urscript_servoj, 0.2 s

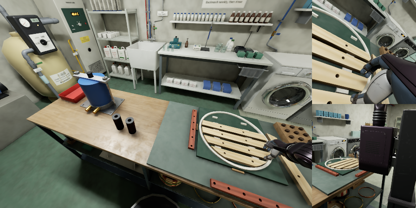R joints 65 99 -88 114 47 -49 72, 379 -477 96, 0 1 -100, 82 -57 0, 44, tips 13 11 104, 19 68 106, 5 67 105, -8 34 54, -18 33 48. Torso joints 635. Base. Head 6 43. Camera 132 5 582, 73 8 -68, 10 -99 0
servoj([1.1410, 1.7265, -1.5366, 1.9879, 0.8119, -0.8599, 1.2516])
rq_move(115)
set_thumb([0.013, 0.011, 0.104])
set_index([0.019, 0.068, 0.106])
set_middle([0.005, 0.067, 0.105])
set_ring([-0.008, 0.034, 0.054])
set_little([-0.018, 0.033, 0.048])
set_torso([0.635])
set_base([0.000, 0.000, 0.0000])
set_head([0.1013, 0.7476])

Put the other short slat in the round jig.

servoj([1.1288, 1.7664, -1.5440, 1.9282, 0.8192, -0.8767, 1.3395])
rq_move(113)
set_middle([0.005, 0.068, 0.105])
set_ring([-0.008, 0.034, 0.055])
set_little([-0.018, 0.033, 0.049])
set_base([0.000, 0.000, 0.0003])
